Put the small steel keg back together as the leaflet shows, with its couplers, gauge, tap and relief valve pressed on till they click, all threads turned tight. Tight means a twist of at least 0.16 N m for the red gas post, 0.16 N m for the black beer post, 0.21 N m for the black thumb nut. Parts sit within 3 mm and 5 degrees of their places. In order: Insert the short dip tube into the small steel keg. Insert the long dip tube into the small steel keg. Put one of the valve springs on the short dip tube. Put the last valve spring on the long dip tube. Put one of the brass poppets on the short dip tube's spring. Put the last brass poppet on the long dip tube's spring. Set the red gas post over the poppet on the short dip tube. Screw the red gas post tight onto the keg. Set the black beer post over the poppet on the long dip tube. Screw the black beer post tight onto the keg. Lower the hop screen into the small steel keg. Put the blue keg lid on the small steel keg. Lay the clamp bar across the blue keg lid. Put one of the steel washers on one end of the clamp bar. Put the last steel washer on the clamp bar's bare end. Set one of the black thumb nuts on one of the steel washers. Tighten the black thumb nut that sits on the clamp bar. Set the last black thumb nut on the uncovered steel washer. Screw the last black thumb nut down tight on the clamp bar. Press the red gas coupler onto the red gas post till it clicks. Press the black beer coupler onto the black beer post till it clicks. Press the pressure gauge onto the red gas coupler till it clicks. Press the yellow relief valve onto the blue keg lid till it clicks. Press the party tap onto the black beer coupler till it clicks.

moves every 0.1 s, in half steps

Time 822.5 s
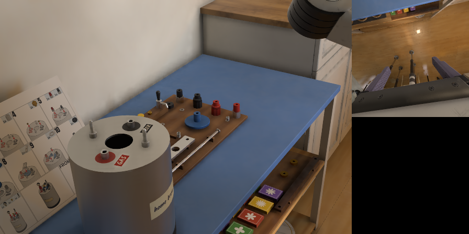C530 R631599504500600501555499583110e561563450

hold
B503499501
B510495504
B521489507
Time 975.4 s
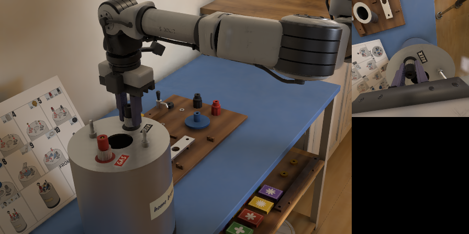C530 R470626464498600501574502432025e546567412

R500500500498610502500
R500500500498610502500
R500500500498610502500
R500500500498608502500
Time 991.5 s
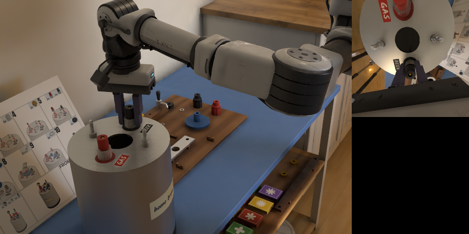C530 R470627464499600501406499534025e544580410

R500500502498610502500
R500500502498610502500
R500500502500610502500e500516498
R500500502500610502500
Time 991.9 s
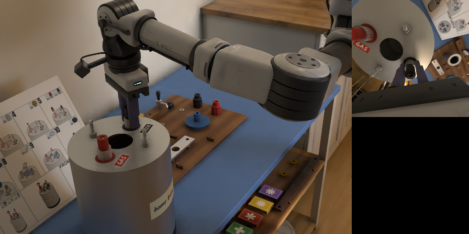C530 R470627464499600501457499590025e543583410

R500500502498612502500
R500500502500612504500
R500500502500588502500
R500500502500544502500
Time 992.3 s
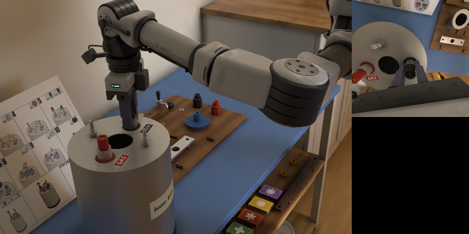C530 R470627464499600500529500596025e543584410

R500500502500512502500
hold
hold
R500500500500500502511
hold
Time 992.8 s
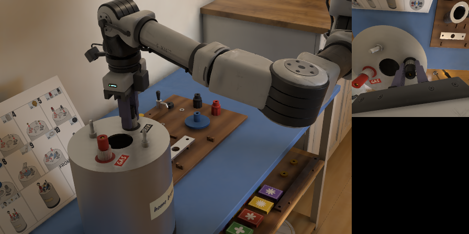C530 R470627464499600500535500594025e543585410

hold
hold
R500500500500476502500
R500500500500434500500
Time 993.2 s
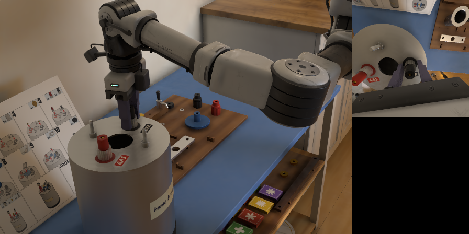C530 R470627464498600500524500597036e543584410

R500500500502402500500
R500500500502392500500
R500500500502390500500e500496500
R500500500502390500500
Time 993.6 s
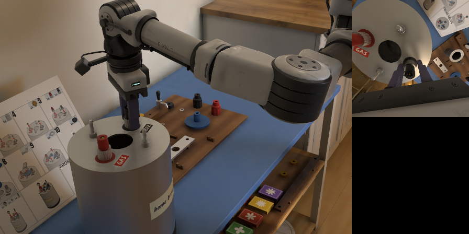C530 R470627464498600500449499586036e543583410

R500500500502390500500
R500500498500390500500
R500498500502390500500
R500500500502390500500
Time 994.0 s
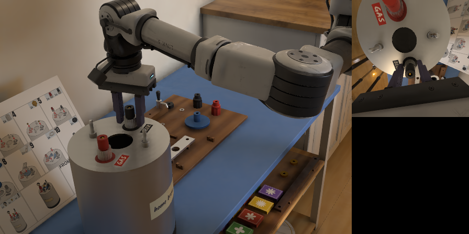C530 R470627464498600500403498525036e544581410

R500500500502390500500
R500500500502392500500
R500500500502392500500
R500500500502390498500
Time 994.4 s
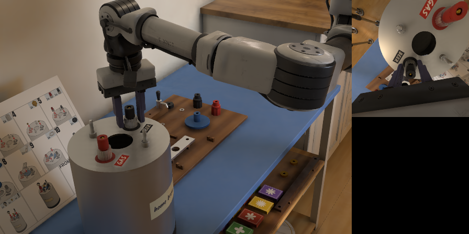C530 R470627464498600500414498450036e544578410

R500500500502390500500e500492502
R500500500502390500500
R500500500502390500500
R500500500502390500500
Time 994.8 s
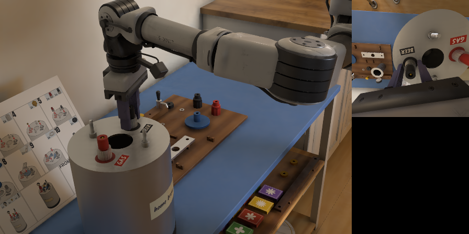C530 R470627464498600501475500403036e545575410

R500500500500390500500
R500500500500390500500
R500500500502392500500
R500500500502392500500
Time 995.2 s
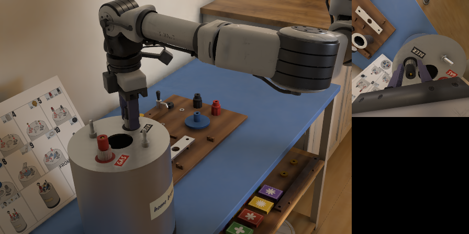C530 R470627464498600500550501414036e545571411

R500500500502390500500
R500498500502390500500e502482504
R500500500500414500500
R500500500500456500500
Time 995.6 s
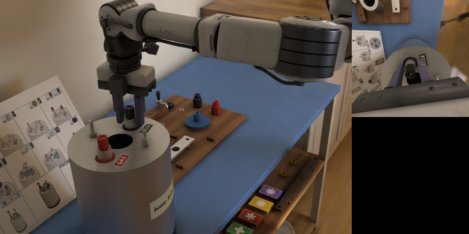C530 R470627464498600500593502464036e546567412

hold
hold
R500500500500500500500
hold
hold
R500500500500500500464
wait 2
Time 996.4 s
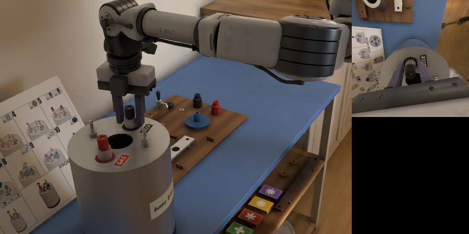C530 R470627464498600500594502466029e546567412

hold
hold
hold
R500500500500524500500
R500500500500566500500
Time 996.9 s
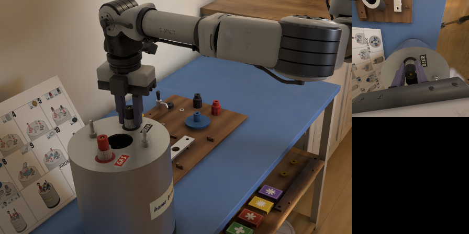C530 R470627464498600500592502461025e546567412

R500500500500598500500
R500500500498608500500
R500500500498610500500
R500500500498610500500
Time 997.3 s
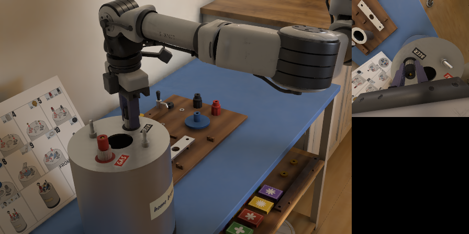C530 R470627464498600501542501409025e545571411

R500500500498610500500
R500500500498610502500
R498500500498610502500
R498500500498610502500
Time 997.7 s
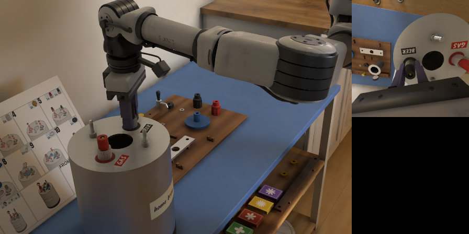C530 R470627464499600501465501406025e545575410

R498500502498610502500
R500500502498610502500
R500500502498612502500
R500500502498612504500
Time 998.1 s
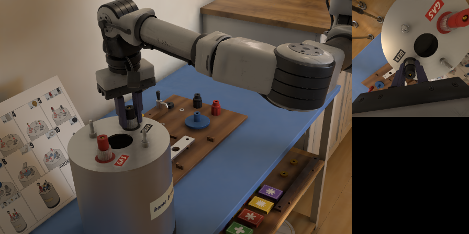C530 R470627464499600501409500459025e544578410

R500500502498610504500
R500500502498610504500e496520500
R500500502498610504500
R500500502498610504500
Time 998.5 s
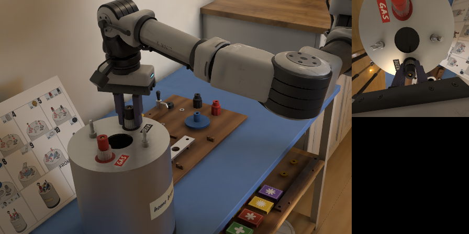C530 R470627464499600501406499535025e543582410

R500500502498598504500
R500500502498578502500
R500500502500562502500
R500500502500556502500
